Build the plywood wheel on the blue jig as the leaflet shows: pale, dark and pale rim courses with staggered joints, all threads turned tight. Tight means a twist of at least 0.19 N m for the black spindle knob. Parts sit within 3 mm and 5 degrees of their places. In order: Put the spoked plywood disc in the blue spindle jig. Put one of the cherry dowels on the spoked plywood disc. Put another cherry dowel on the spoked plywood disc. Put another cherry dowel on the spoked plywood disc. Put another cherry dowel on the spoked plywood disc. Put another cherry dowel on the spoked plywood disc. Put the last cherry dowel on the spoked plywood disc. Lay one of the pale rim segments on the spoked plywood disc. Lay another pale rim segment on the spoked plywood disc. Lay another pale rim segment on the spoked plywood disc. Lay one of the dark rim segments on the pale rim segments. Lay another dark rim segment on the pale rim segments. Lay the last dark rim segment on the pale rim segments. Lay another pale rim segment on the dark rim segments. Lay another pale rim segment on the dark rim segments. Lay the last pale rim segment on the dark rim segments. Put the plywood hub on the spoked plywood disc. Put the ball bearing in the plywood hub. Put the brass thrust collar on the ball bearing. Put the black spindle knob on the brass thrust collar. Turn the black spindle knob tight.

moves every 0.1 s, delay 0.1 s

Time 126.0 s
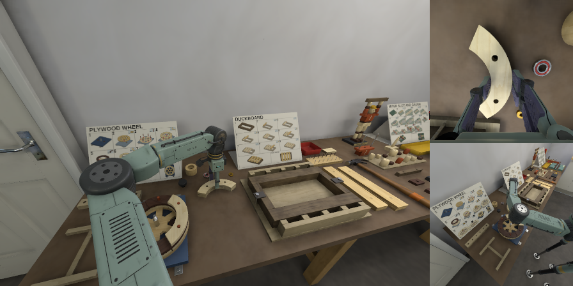C529 R502625376500600500471500596040e441563310

R481457490500494500500e491478482
R469467483500493500500e482483474
R460481478499493500500e476489468
R454491476499491500500e472494463
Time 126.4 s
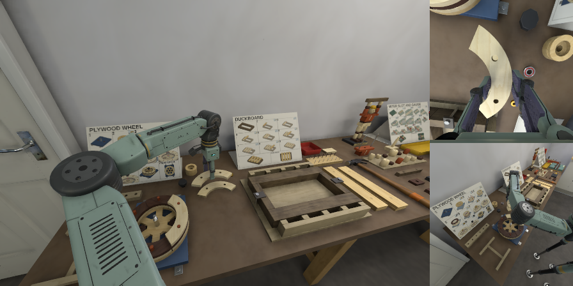C529 R494608372500600501463499593040e437554302

R453497475499491500500e473498463
R453500474499491500500e474500461
R453500474499491500500e477501460
R452500474499491500500e480501460
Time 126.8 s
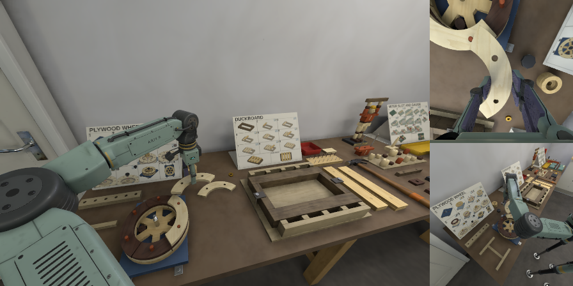C529 R474606361500600500452500587040e425552285

R454500475499491500500e483501461
R453500475500491500500e485502461
R453501475500492501500e487503461
R456503476499493501500e490504465
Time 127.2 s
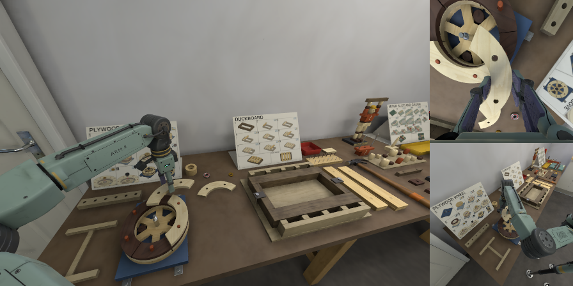C529 R454606350501600500440500580040e417553267

R459507478499494500500e492506469
R472511485500496500500
R484513491
R494509497
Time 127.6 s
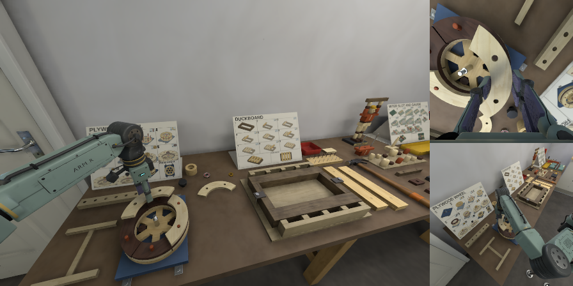C529 R437609341501600500433500574040e413556254

hold
hold
hold
R500501500499499500500
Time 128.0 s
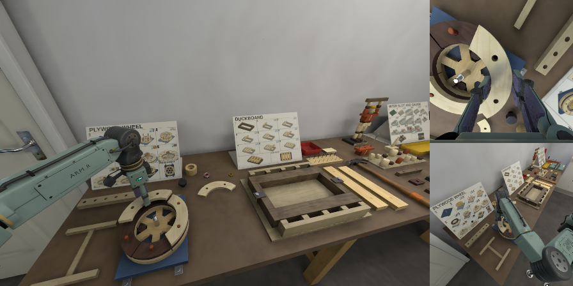C529 R436611340500600500433500574040e413557253

R500503500
R500506500
R500507500
hold
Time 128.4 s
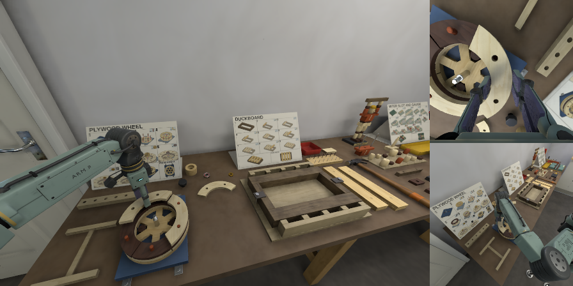C529 R435613340500600499432501574040e412558254

hold
hold
R500506500501500500500
R500511501
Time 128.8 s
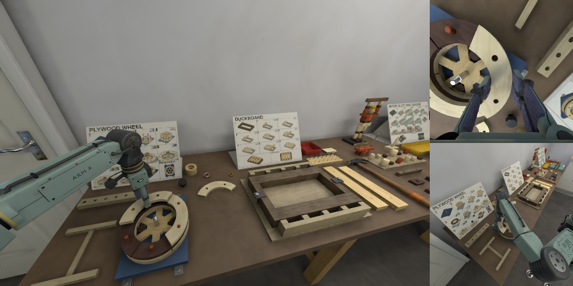C529 R435614341500600499432500574040e412558254

R500508501
hold
hold
R500500499
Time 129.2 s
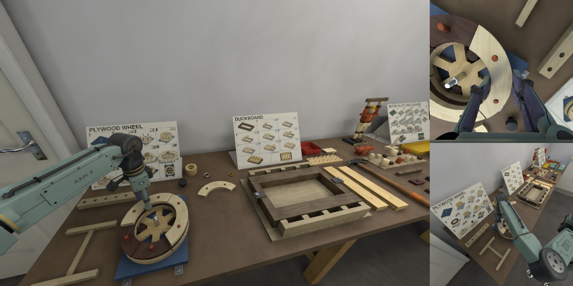C529 R435616341500600500432500574040e412560254

R500500499500501500515
hold
hold
hold
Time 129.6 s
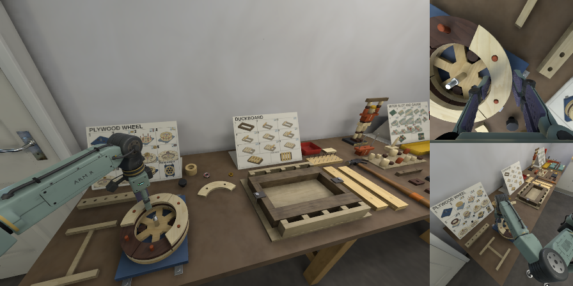C529 R435616341500600500433500574051e412560253

hold
hold
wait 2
R504487502e503490502
R510475506500502500500e506484507
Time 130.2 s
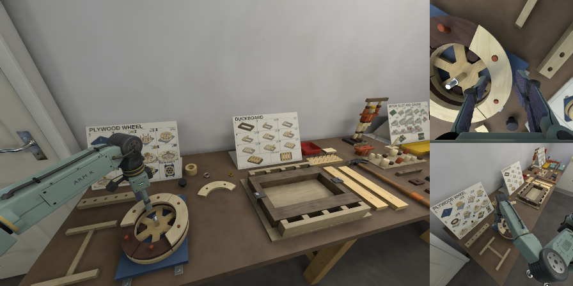C529 R436616341500600500433500574055e412560253

R524476513500504501500e507487519
R537485521500506500500e509490530
R543493524500507500500e511492536
R546497525500508500500e512496538
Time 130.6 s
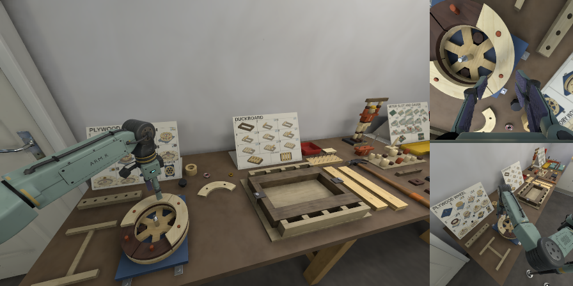C529 R448607347500600500438500579055e415555261

R546499524500509500500e514498539
R546500525500509500500e516498539
R546500525500509500500e518500539
R545500524501509499500e520500537
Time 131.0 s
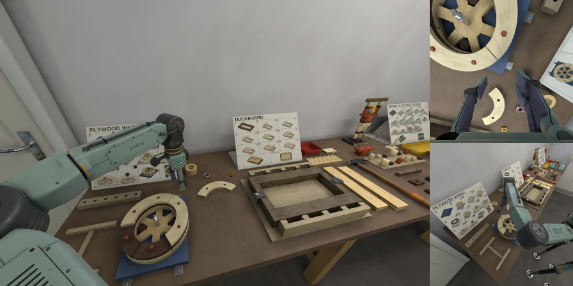C529 R468607358499600500449500586055e421553278

R546500525501510499500e523500537
R546500525500509500500e526501538
R546503525500508500500e528503537
R544507524501508500500e528505534
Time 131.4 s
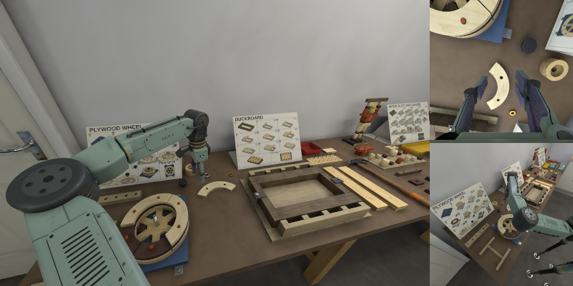C529 R488607369500600499461501592055e431553295

R537518520501507500500e523510528
R528528515501506499500e516515522
R515529509501504499500e506515512
R505522503e500510505
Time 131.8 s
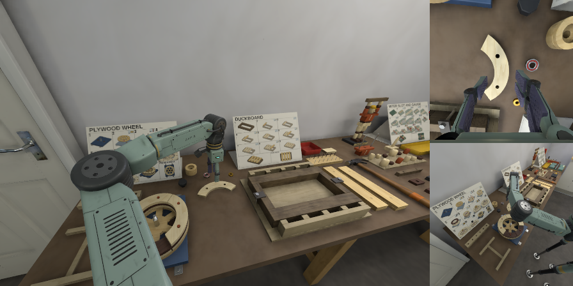C529 R502617377500600500471500596055e442558309

R500512500
hold
R500500500500500500500
R500500500
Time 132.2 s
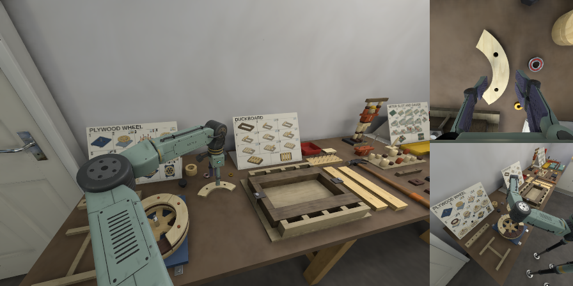C529 R503621377500600500471500596055e442560310

R500502500
R499512499
R499523499
R499524499
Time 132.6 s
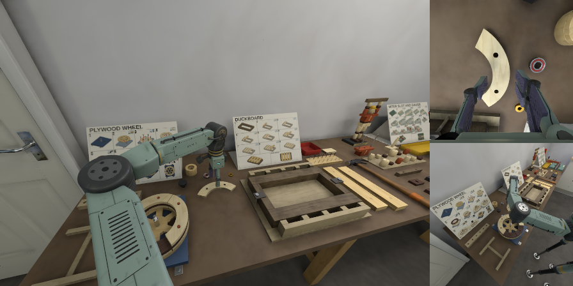C529 R502624377500600500472500596055e442561310

R499518500
R499509500
hold
hold
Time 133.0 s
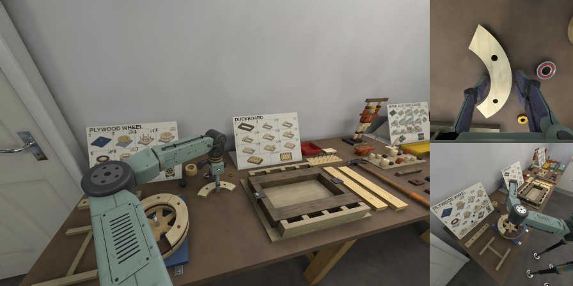C529 R502631376500600500472500596055e441566310

R500500500500500500475
hold
hold
hold
hold
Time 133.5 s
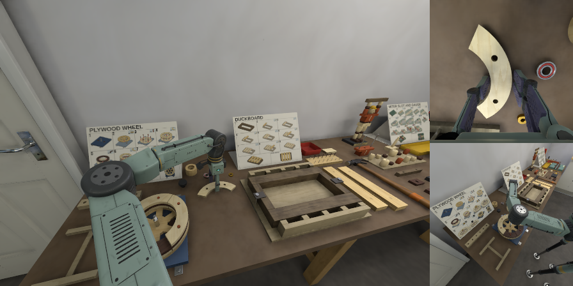C529 R502631376500600500472500596044e441566310

hold
hold
hold
hold
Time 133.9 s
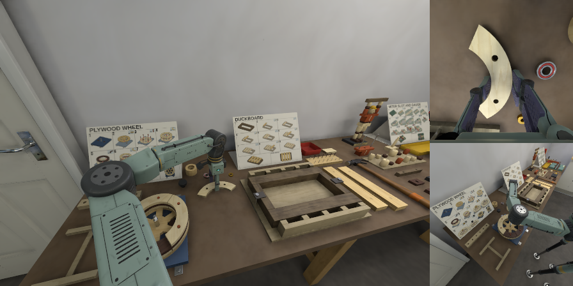C529 R502631376500600500472500596040e441566310

hold
R500485499500496500500e502489498
R499469498500490500500e502479494
R495458493500482500500e499475489
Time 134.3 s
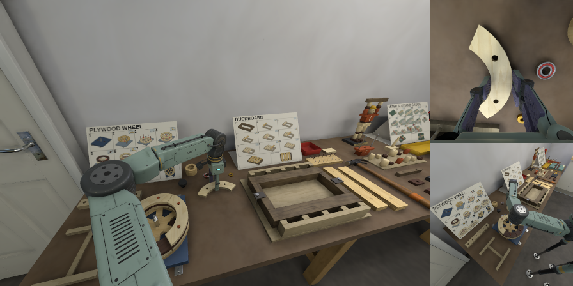C529 R502628376500600500469500595040e441564310

R490455487500474500500e494476484
R482463478499470500500e484488479
R475473469499467500500e477492472
R471485463499464500500e471501467
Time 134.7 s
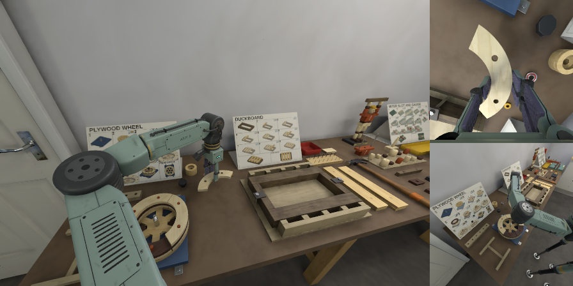C529 R498610371500600501438499579040e437555303

R468493459499462500500e469503462
R467499459499461500500e472498457
R467501459499459500500e475494453
R468501459499458500500e476505455
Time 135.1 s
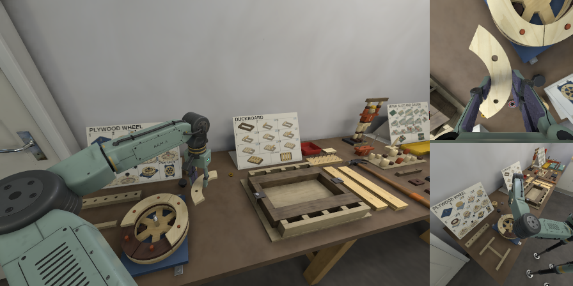C529 R484606354500600501406499533040e425554286

R468501459499458499500
R468501460499459499500
R467500459499460500500
R468500459499461500500
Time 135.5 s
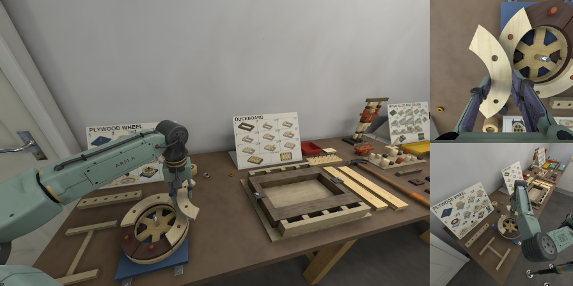C529 R470606336500600501404500471040e416554264

R468500459499463500500e493505446
R467501458499464500500e495510444
R467501458499466500500e501506443
R469504461499470500500e506502444
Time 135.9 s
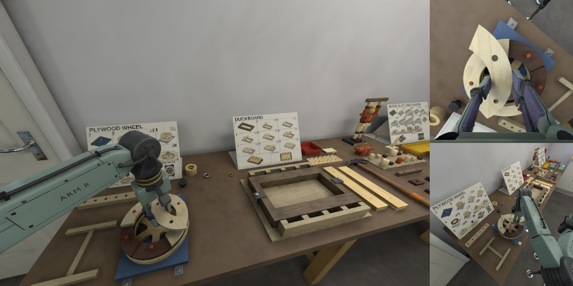C529 R456606319500600501434500425040e413555240

R473507465499476500500
R481511476499483500500
R489513487500490500500
R496509496500496500500
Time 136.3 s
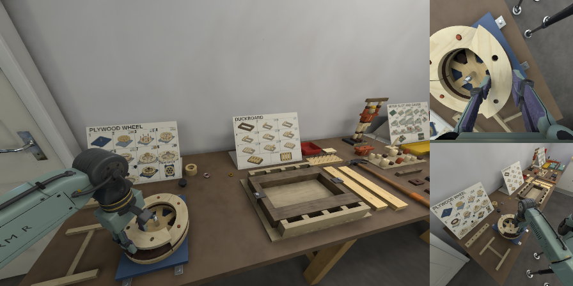C529 R445609304500600500466500406040e415557219

R499503499
hold
hold
R500501500
R500503500500499500500
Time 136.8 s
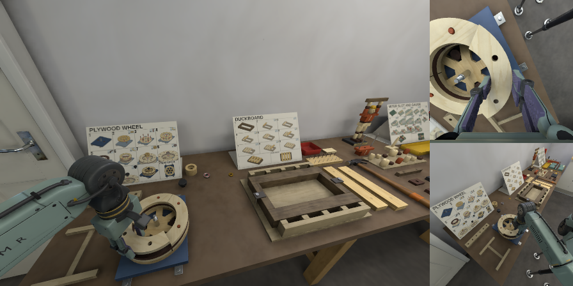C529 R444611303500600500470500405040e416558217

R500505500
R500506500
R500504500
hold
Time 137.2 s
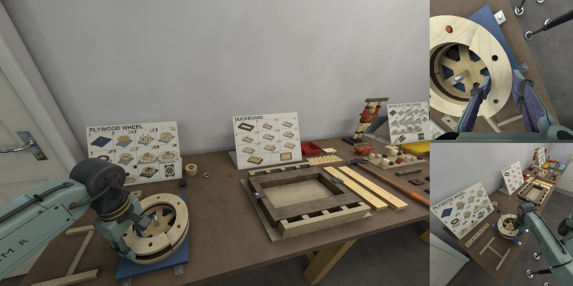C529 R444613303500600500471500404040e415559217

hold
R500506500500501501500
R499511500
R500509500
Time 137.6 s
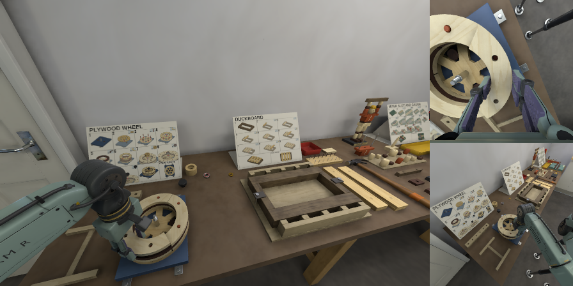C529 R444615303499600500470500405040e415560217

hold
R500501500499500500500
hold
hold
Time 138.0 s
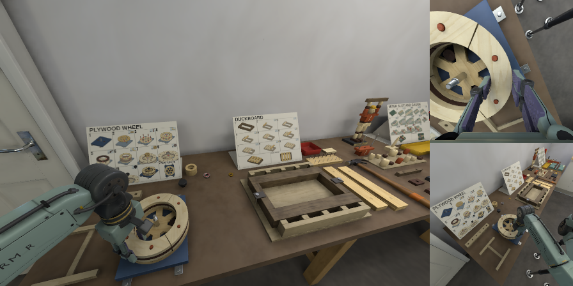C529 R444617303499600500470500405040e415561218

R500501500500500500515
hold
hold
hold
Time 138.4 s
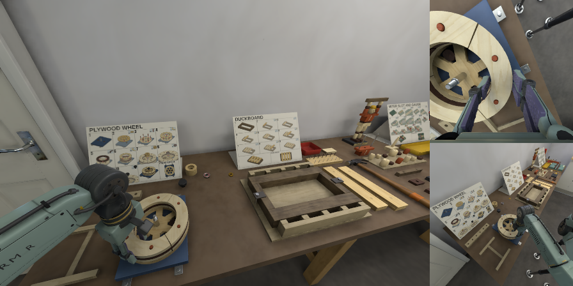C529 R444617303499600500470500405047e415561217

hold
hold
R501486504500500500523
R502474511e502484512
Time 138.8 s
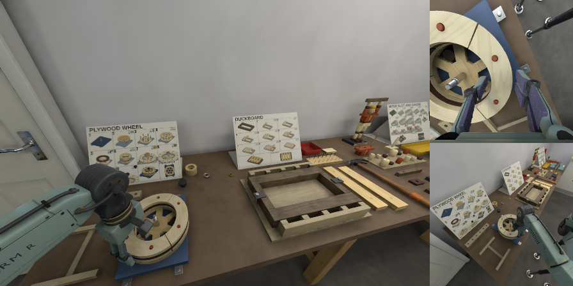C529 R444617303499600500470500405055e415561218

R507475527e499480530
R511484542e496483547
R512493549e496490555
R513497552500499500500e494505560
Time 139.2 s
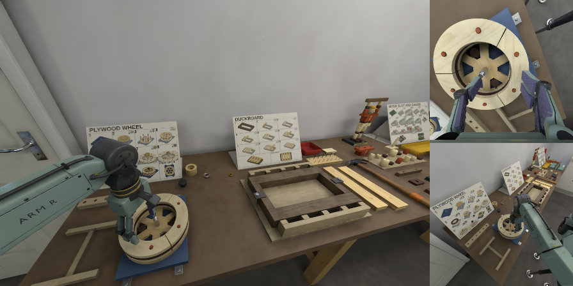C529 R448607319499600499470499405078e414553236

R513499552e496510559
R513500553501499500500e502504555
R513501552501499500500e509498554
R513501551501499500500e512498550
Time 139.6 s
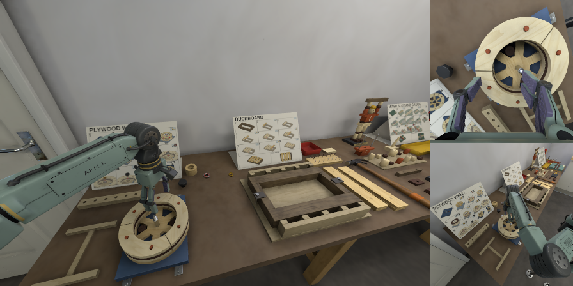C529 R453607339500600499471499404078e414555255

R513500551501499500500e515499549
R513500551e517501547
R512500551e519503545
R513501552501499500500e523504546
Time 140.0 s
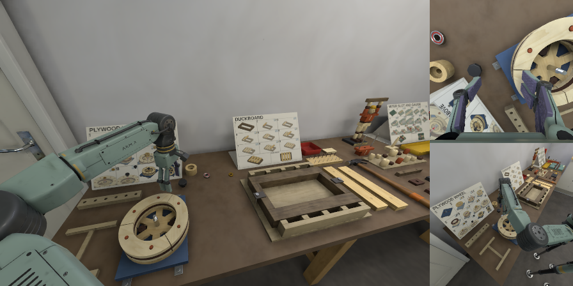C529 R459607361500600499472499404078e420555277

R513501553e526504544
R512501552
R512501552502499501500
R512504551
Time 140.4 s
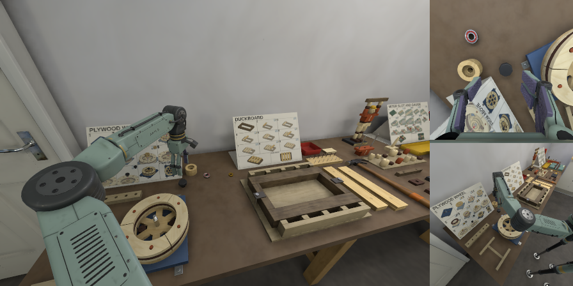C529 R465607386500600499474499404078e436558302

R511511547
R510520541501499500500e533513531
R506523525
R501521510
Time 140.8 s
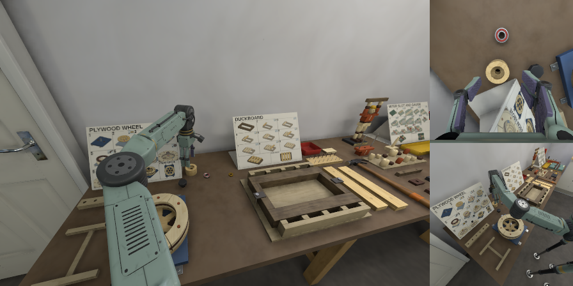C529 R469612402500600498475499403078e447562314

R499513502
hold
hold
hold
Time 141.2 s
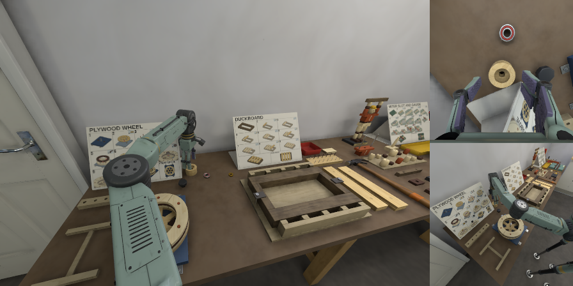C529 R469617403500600499475499403078e448565316

R499500500
hold
hold
R499500500
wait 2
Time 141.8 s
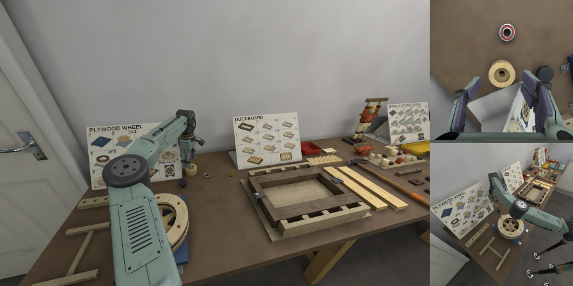C529 R469617403500600500475500403078e448565316

hold
R500511500
R501522499
R501523499
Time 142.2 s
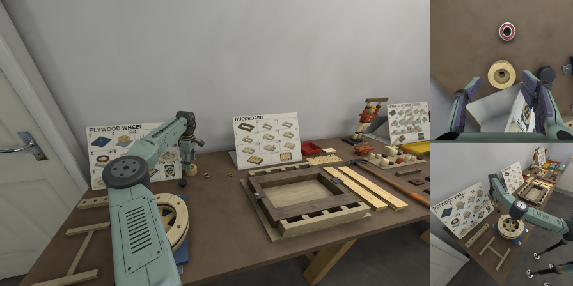C529 R469620403500600500475500403078e448566316

R500516499
R500507500
R500503500
hold
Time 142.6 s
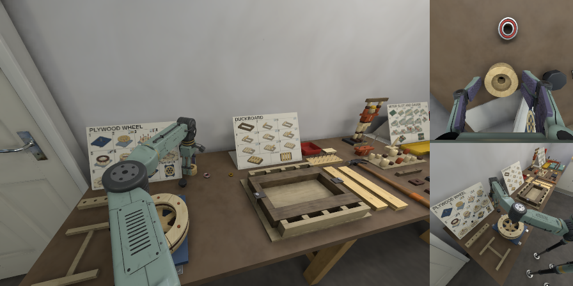C529 R469626403500600500475500403078e446569316

R500500500500500500470
hold
hold
hold
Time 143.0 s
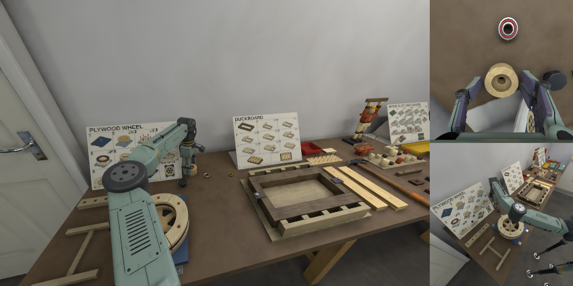C529 R469626403500600500475500403072e446569316

hold
hold
hold
hold
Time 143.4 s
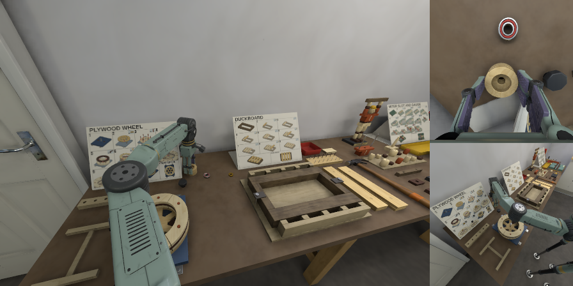C529 R469626403500600500475500403060e446569316

hold
hold
hold
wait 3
R500486499e501491498
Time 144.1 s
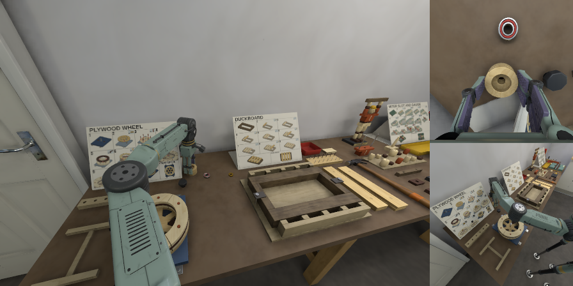C529 R469626403500600500475500403060e446569316

R500471498e503483497
R499458493e501478494
R497455486e496476489
R493459475
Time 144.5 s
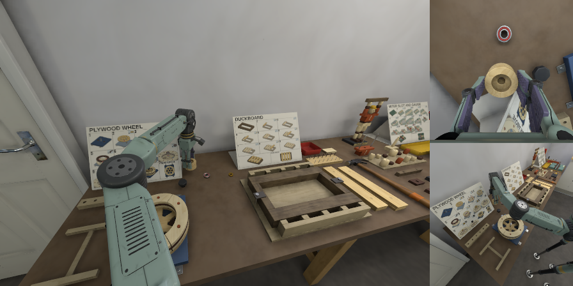C529 R469613401500600500475500403060e447563314

R492469465
R490482457
R489491451e467489460
R488498450e469492458
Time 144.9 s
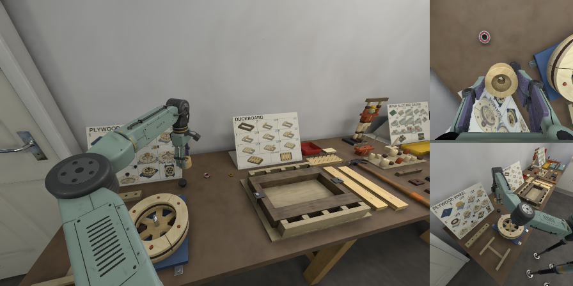C529 R465601385499600501475501403060e437555303

R488500449e472493457
R488500450
R488500449
R488501449
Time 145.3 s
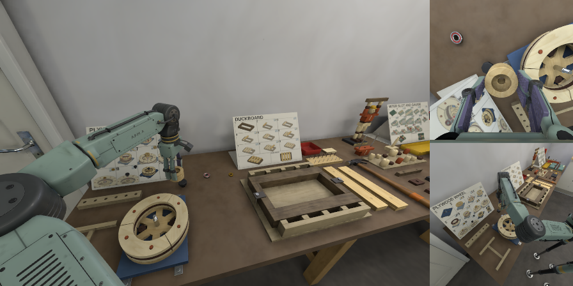C529 R459601361499600501475501403060e422552279

R488501449e483499453
R488500450e486498452
R488500451e488501453
R489501453e490504454
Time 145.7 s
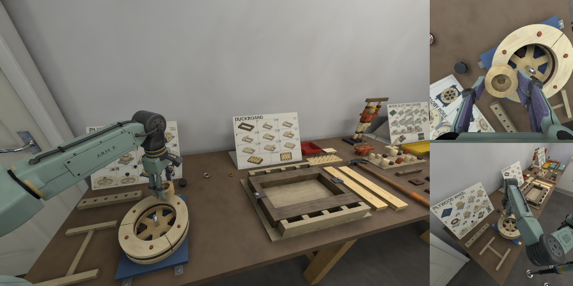C529 R455601341500600501475501403060e416552263

R490503457e493507458
R492505468e496506468
R496507481
R499505492
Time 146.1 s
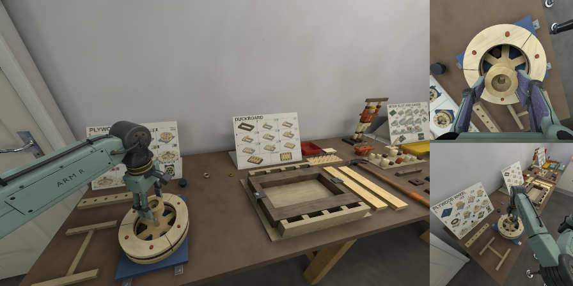C529 R451602326500600500475500403060e413554245

hold
hold
hold
R499506500
R499513500
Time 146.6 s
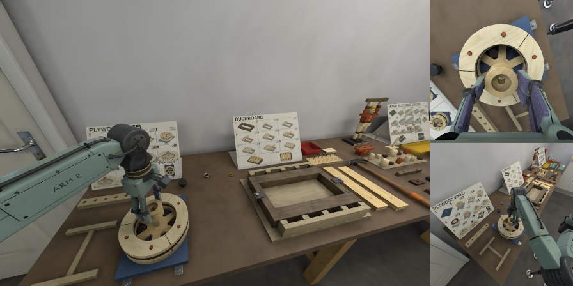C529 R451603324500600500475500403060e413554243

R499515500
R499516500
R500520500
R500523500
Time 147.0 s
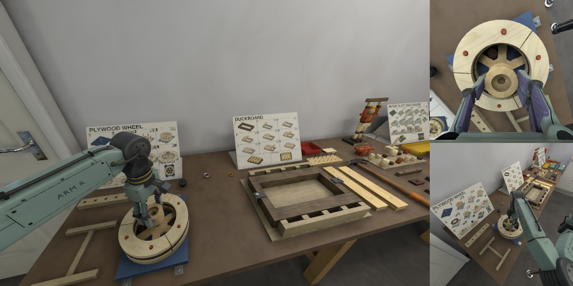C529 R450609324500600500475500403060e412558243

R500521500e498506499
R500515500
R500508500
hold
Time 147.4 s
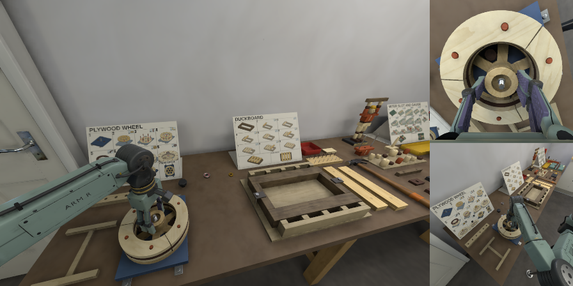C529 R450618324500600500475500403060e411561243

hold
R500502500500500500516
hold
R500501500
